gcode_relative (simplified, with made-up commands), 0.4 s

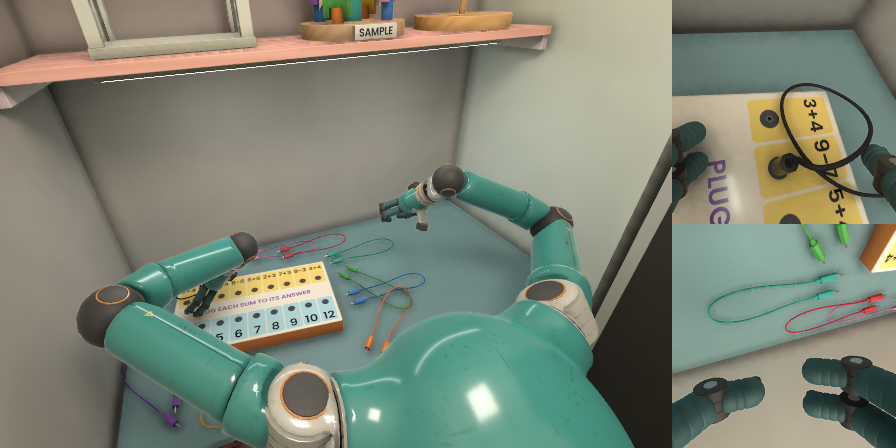R 573 -180 192, 66 20 -72, -1 97 26, 22, tips 0 -20 129, 12 19 131, -12 19 131. L 621 367 81, 44 54 -72, 89 -38 26, 107, tips 0 63 146, 12 -61 146, -12 -61 146. Base. Camera -167 269 716, 79 -30 -54, -37 -93 -4

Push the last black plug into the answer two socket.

T1 G91 G1 X0.0 Y0.0 Z0.0 A0.0 B0.0 C0.0 S22.2
T2 G91 G1 X0.0 Y0.8 Z0.3 A-4.1 B3.7 C-0.2 S107.9
